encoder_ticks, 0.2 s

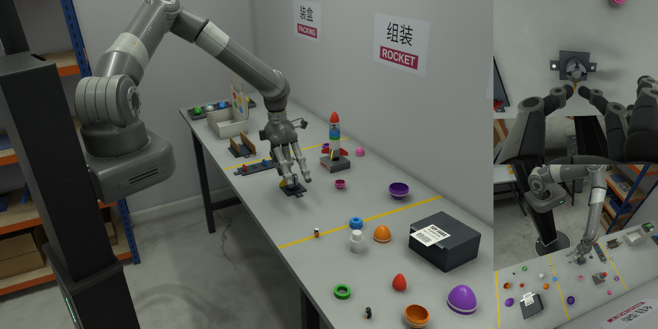R joints -44 65 -52 108 49 54 51, 561 2 78, -4 -11 -99, -28 -95 11, 7, tips 0 -16 175, 30 113 167, 0 14 178, -30 113 167. Torso joints 871. Camera -237 -929 742, 51 73 -46, 78 -61 -10
1542,2782,1453,3273,2603,2663,2623,7,0,-16,175,30,113,167,0,14,178,-30,113,167,871

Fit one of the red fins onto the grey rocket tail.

1541,2732,1455,3276,2542,2666,2540,8,0,-16,175,30,123,159,0,14,178,-30,123,159,871
